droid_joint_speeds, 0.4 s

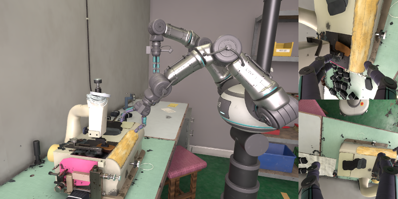R joints 145 -2 24 43 -12 -104 -72, 376 -106 393, 0 0 -100, 0 100 0, 83, tips 0 -50 96, 8 49 97, -8 49 97. L joints 143 -15 -1 90 39 -21 -34, 469 100 225, 56 -13 -82, -80 18 -58, 48, tips 0 30 97, 8 -29 97, -8 -30 97. Torso joints 284. Camera 425 767 466, -3 -97 -22, -100 2 2

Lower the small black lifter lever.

[0.00, 0.00, 0.00, -0.03, 0.00, -0.03, 0.00, 0.00, 0.000, 0.000, 0.000, 0.000, 0.000, 0.000, 0.000, 0.000, 0.000, -0.22, 0.00, 0.00, -0.39, -0.34, -0.12, 0.38, 0.27, 0.000, 0.005, 0.000, 0.000, -0.008, 0.000, 0.000, -0.005, 0.000, -0.005]
